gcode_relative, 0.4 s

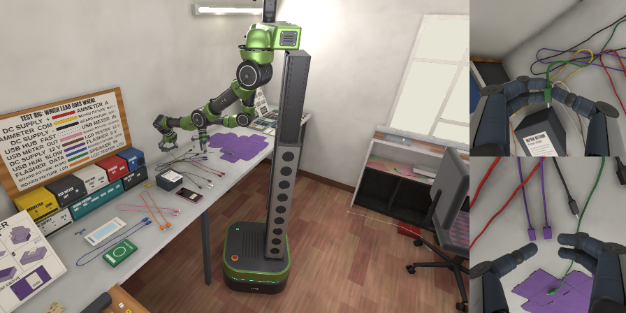R 422 -292 852, 1 -7 -100, 36 -93 7, 28, tips 0 -23 130, 12 22 130, -12 22 131. L 634 -122 943, 32 -15 -93, -87 -43 -23, 5, tips 0 12 128, 12 -10 130, -12 -10 131. Base. Camera 85 1298 1757, 6 -86 -50, -100 -8 2

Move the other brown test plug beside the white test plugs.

T1 G91 G1 X-0.2 Y-0.3 Z-0.6 A0.2 B-0.3 C0.5 S27.6
T2 G91 G1 X0.0 Y0.0 Z0.0 A0.0 B0.0 C0.0 S0.0
